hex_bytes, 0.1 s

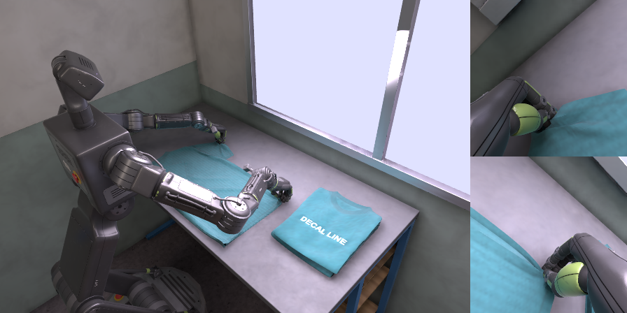R 102 1046 1086, 0 100 1, 74 -1 68, 0, tips 14 51 120, 18 59 126, 3 56 125, -13 51 122, -28 53 109. L -150 1045 1512, 4 100 3, -74 5 -67, 0, tips 14 -61 118, 22 -48 125, 4 -47 125, -12 -47 122, -27 -49 109. Base. Camera 1061, -5 60 80, 100 7 0

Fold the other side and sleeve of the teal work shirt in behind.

8057FE7F4800800800FFF8008008008008008008008008008008008008008008008027FF7E8800800800FFF800800800800800800800800800800800800800800800800800800
